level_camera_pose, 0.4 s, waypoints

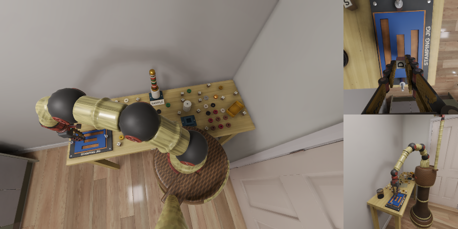R -606 954 290, 1 100 -1, 19 -1 -98, 21. Camera 1068, 1 90 43, 100 -1 0
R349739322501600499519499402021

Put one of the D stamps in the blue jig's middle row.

R347741322501600499519499402013
